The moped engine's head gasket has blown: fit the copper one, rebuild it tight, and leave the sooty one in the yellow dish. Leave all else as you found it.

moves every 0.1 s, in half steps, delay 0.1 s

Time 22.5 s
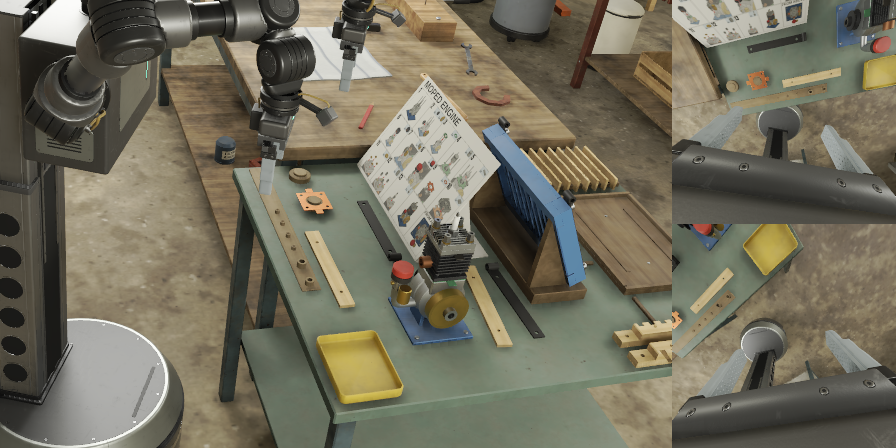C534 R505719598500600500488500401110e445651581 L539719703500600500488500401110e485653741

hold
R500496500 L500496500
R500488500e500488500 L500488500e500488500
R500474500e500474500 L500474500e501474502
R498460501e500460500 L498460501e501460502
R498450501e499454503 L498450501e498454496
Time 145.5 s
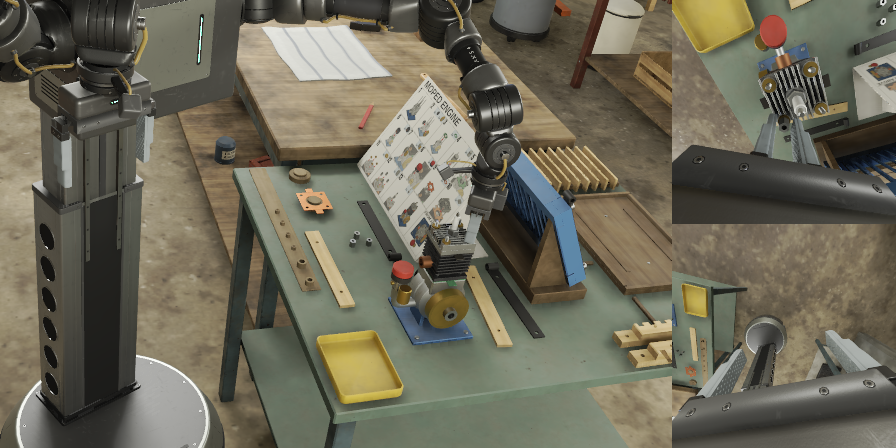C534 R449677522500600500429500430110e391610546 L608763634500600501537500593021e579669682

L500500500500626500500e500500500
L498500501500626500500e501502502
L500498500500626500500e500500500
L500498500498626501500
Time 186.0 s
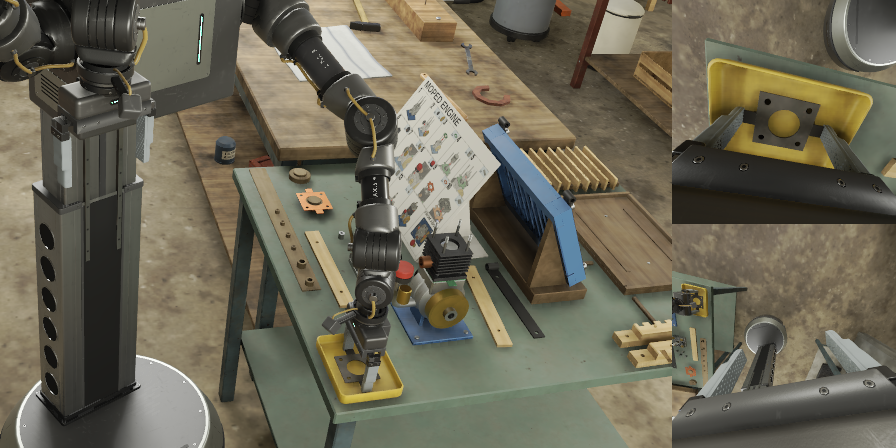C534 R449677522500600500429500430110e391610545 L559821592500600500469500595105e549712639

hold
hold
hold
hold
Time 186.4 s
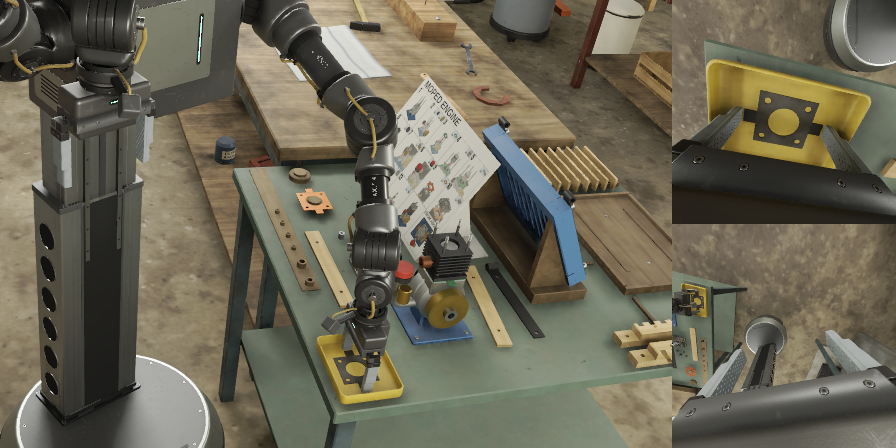C534 R449677522500600500429500430110e391610545 L559821592500600500469500595110e549712639

hold
L501486502
L501466502
L502436504e538444512
L498420510e545430522
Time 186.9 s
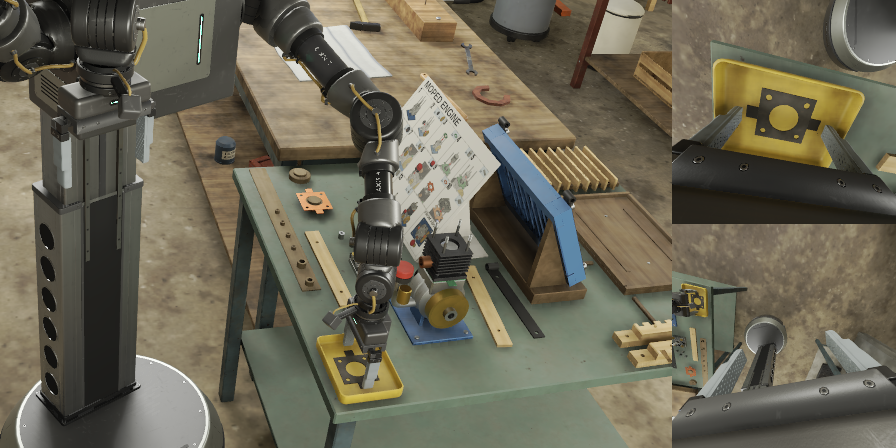C534 R449677521500600500429500430110e391610545 L559817592500600500469500595110e551710640

L495424534e555434537
L490442559
L484470589
L482490606
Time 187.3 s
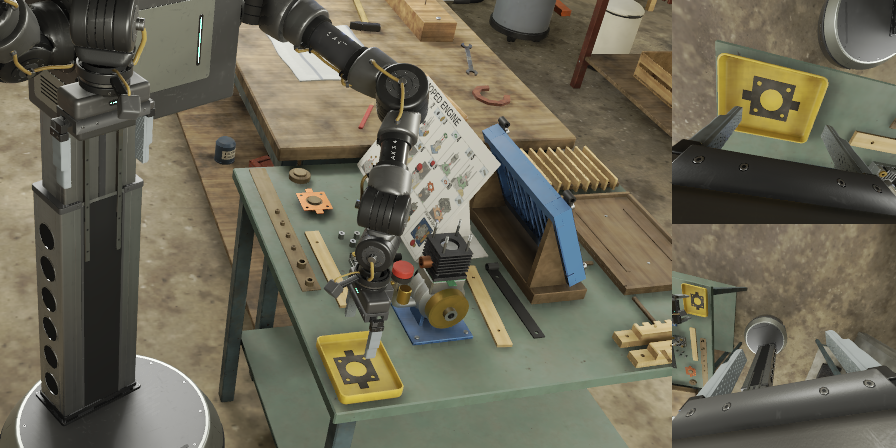C534 R448677521500600500429500430110e391610545 L558803600501600500469500595110e562698647

L479504618
L479504618
L478504621e536498589
L478504619e531496587
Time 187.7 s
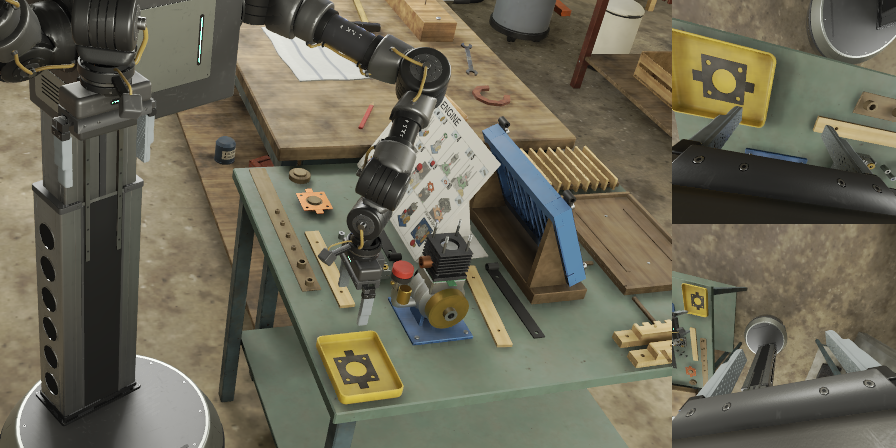C534 R449677522500600500429500430110e391610545 L554803623501600500469501595110e572696665

L478504619e527496589
L478506619
L479504618e518512605
L479504618e510520612
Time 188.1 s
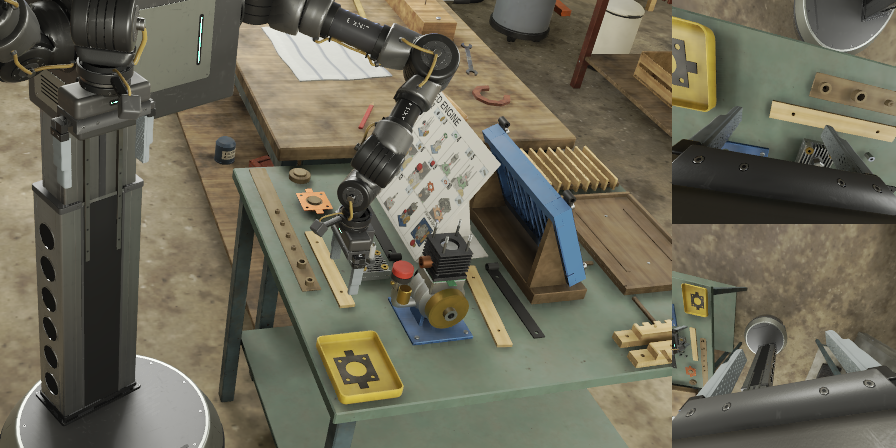C534 R449677522500600500429500430110e391610545 L549804647500600500469500595110e578696683

L479504618
L480504616
L478504616e490510622
L478504616e480512633
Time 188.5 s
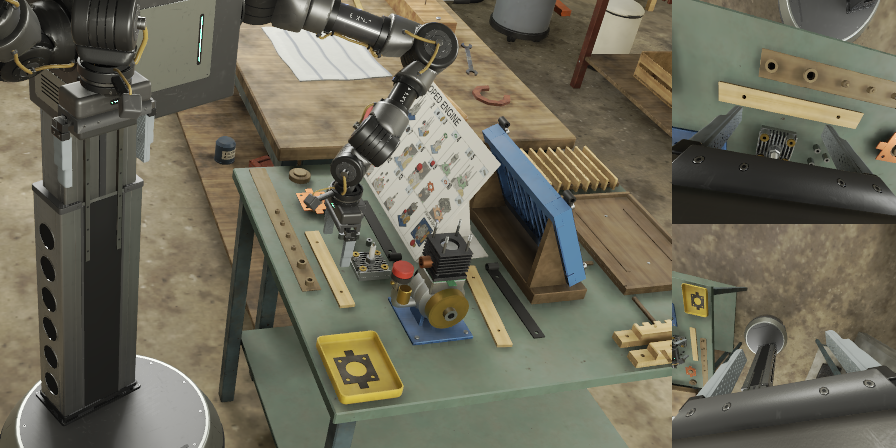C534 R449677522500600500429500430110e391610545 L546805671500600500469500595110e579699705

L479504618e473502633
L479504618500498500500
L478504616
L478504616
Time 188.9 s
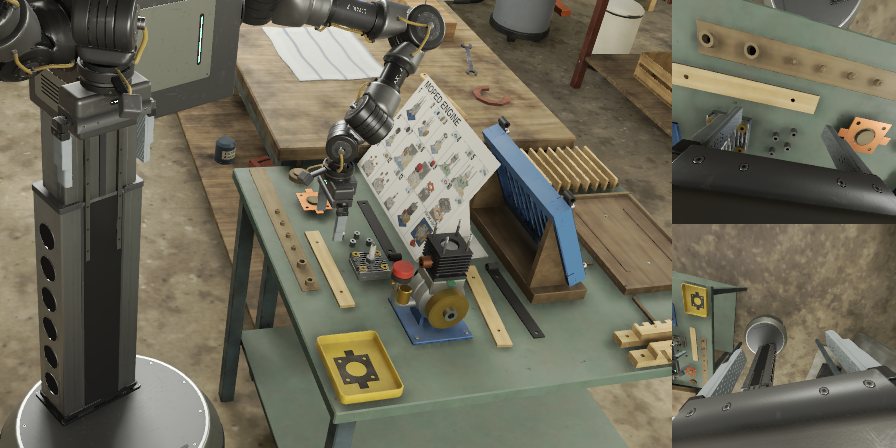C534 R449677522500600500429500430110e391610545 L541806697500600500469500595110e572698738

L479504618
L478502616
L478502612
L481502604
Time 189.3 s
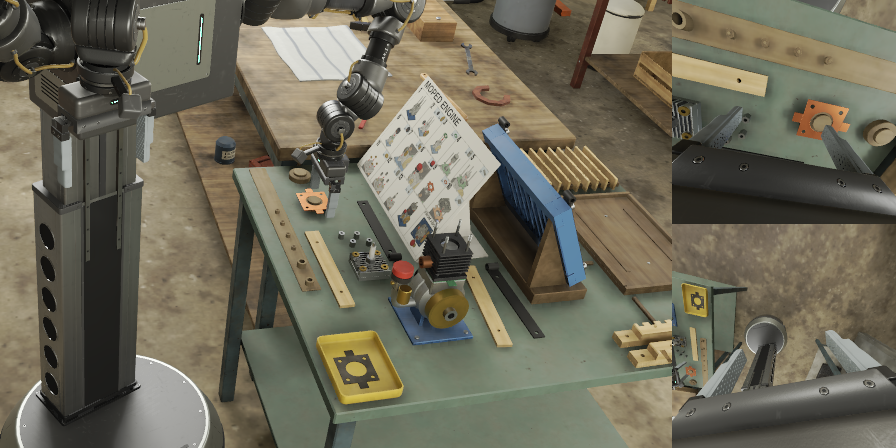C534 R449677522500600500429500430110e391610545 L537806718500600500468500595110e563693755

L486502579
L491502554
L497502524
L498500510
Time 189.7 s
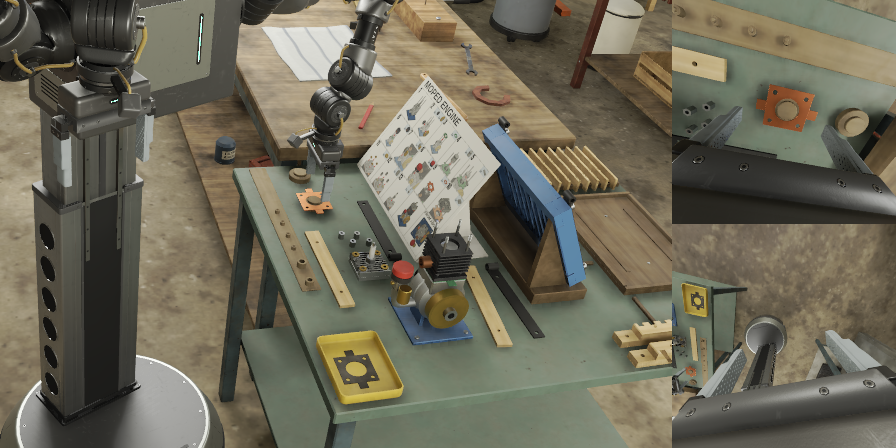C534 R448677522500600500429500430110e391610545 L535807732500600500469500595110e555686766

hold
hold
hold
L499512498
L499526498
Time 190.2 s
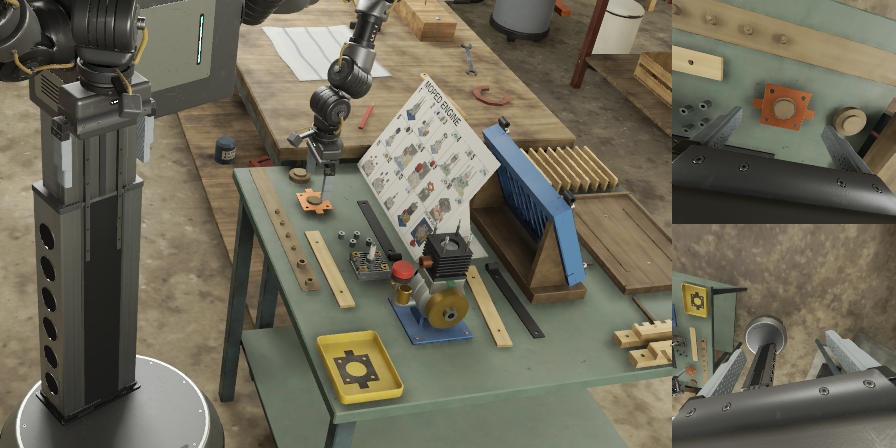C534 R449677522500600500429500430110e391610545 L535807733500600500469500595110e554686767

L500542500
L498548501e513540478
L498544501
L496532502
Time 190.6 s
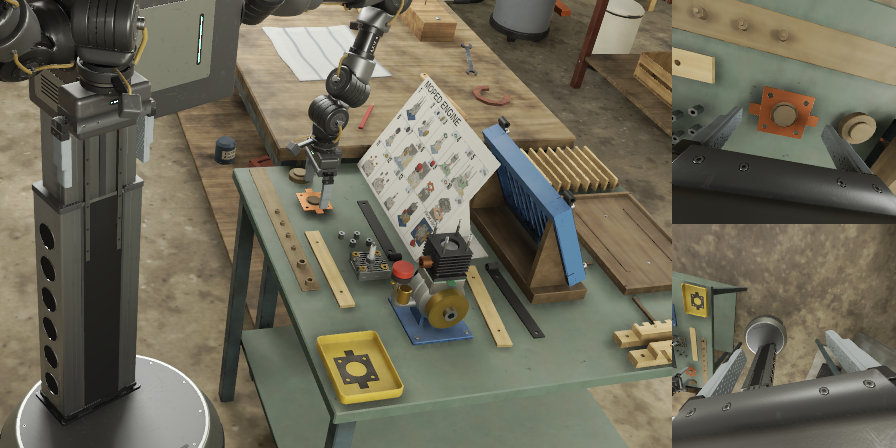C534 R449677522500600500429500430110e391610545 L535814732500600500469500595110e558692763

L502518499
L500512500
hold
hold
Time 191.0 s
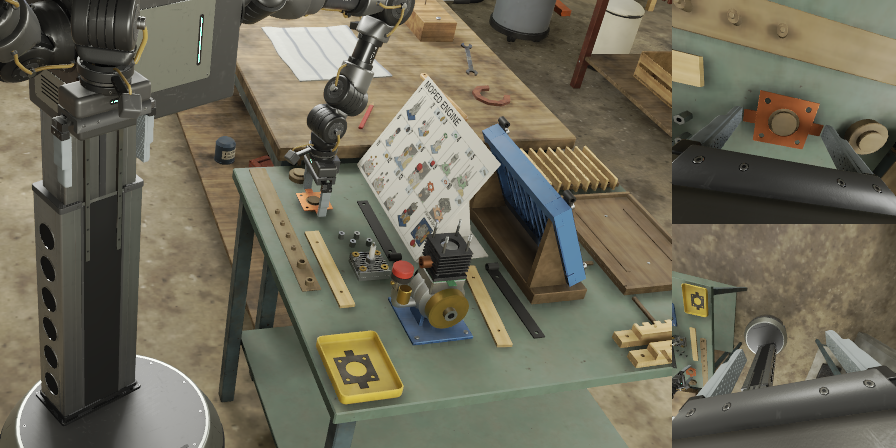C534 R449677522500600500429500430110e391610545 L534819733500600500469500595110e558696761

hold
hold
L500500500500500500493
hold
L500500500
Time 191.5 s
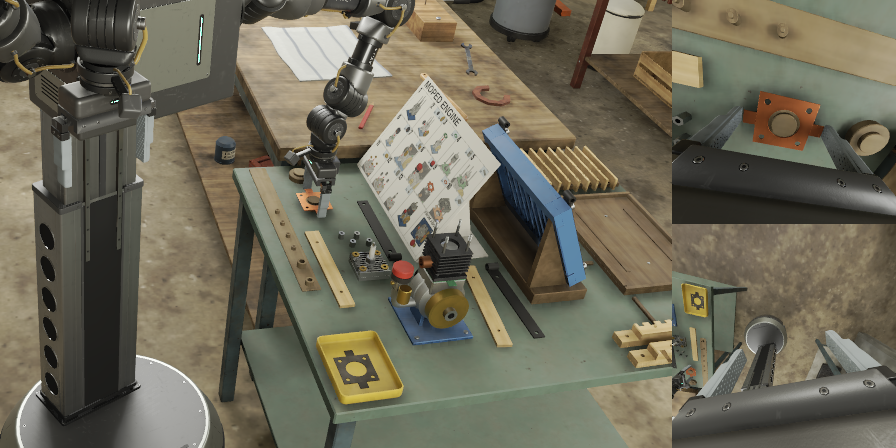C534 R449677522500600500429500430110e391610545 L534819733500600500469500595110e559696761

L500498500500500500493
hold
L500500500500500500493
L500500500500500500504
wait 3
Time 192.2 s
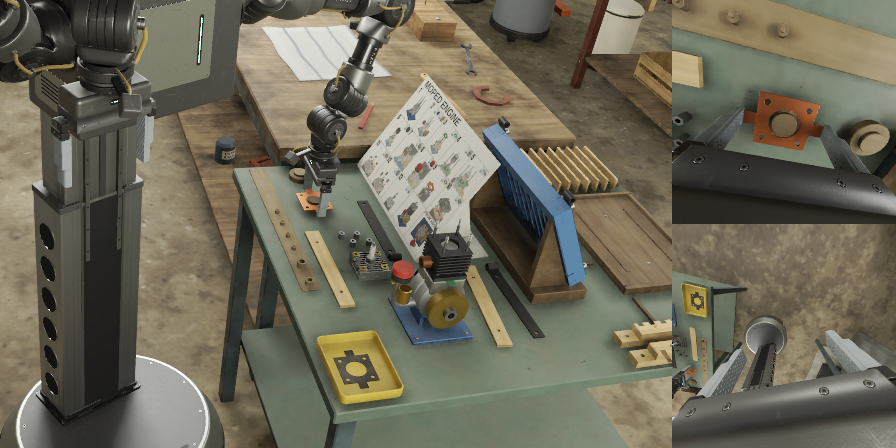C534 R449677522500600500429500430110e391610545 L534819733500600500469500595105e559696761

hold
L498494501
L500486500
L508474489
L517460476
L531446455
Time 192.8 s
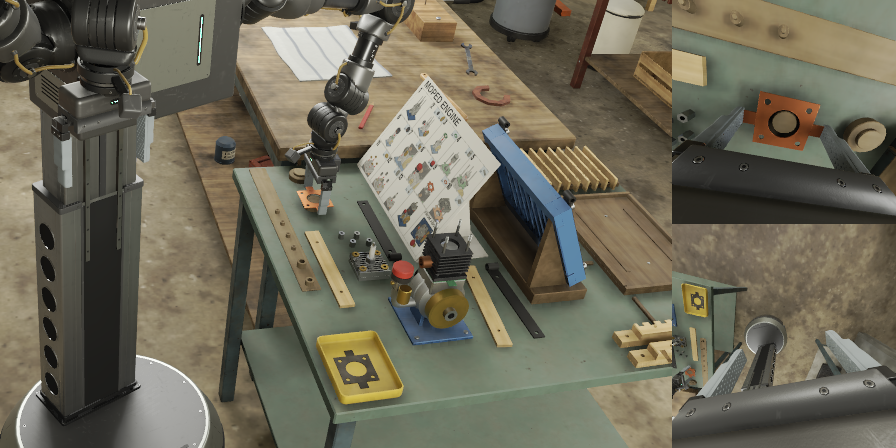C534 R449677522500600500429500430110e391610545 L535817732500600500469500595105e558694762

L543438438
L551434425
L552432422
L556430420
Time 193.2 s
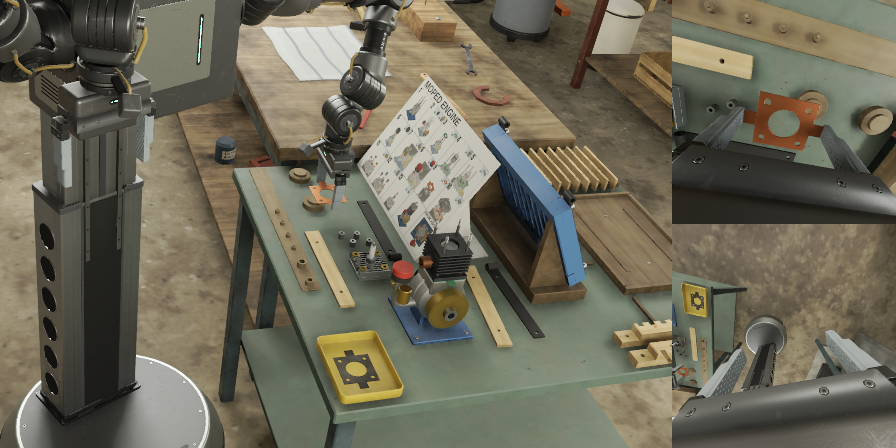C534 R449677522500600500429500430110e391610545 L542805721500600500469500595105e558689762

L555430423
L555430423
L555432423
L556430420
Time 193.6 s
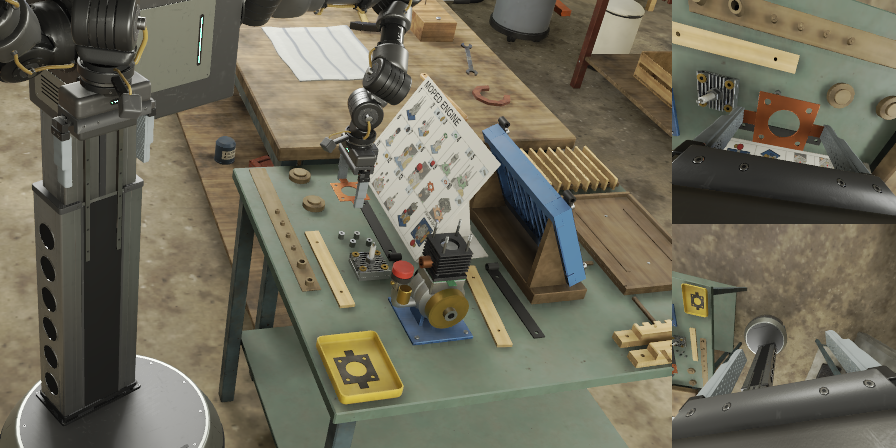C534 R449677522500600500429500430110e391610545 L555789703500600500468500595105e565689754

L556432420
L556430420e537484436
L554432421e537474432
L554430421e536458430
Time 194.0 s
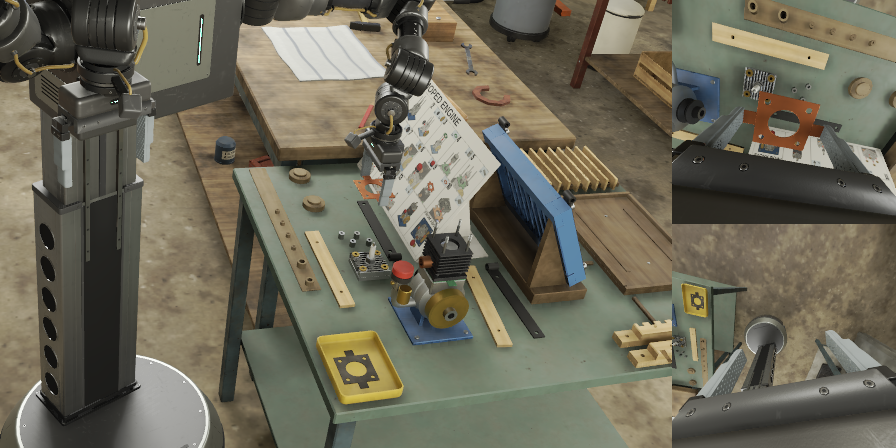C534 R449677522500600500429500430110e391610545 L565777689500600500468500595105e570688745

L552432422e533450427
L556434420e526440424
L557442417e525434420
L559460414e520436411
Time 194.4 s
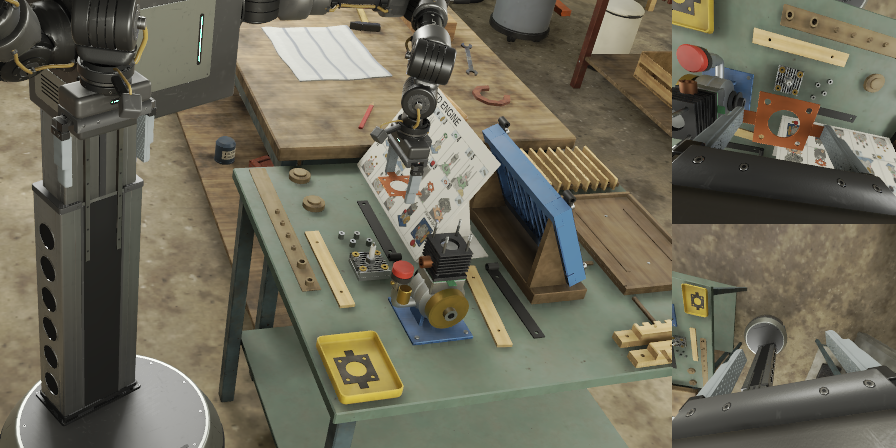C534 R449677522500600500429500430110e391609545 L575763673500600500468500595105e577678730

L562474410e515446402
L566490406e512466395
L568498405
L562502410
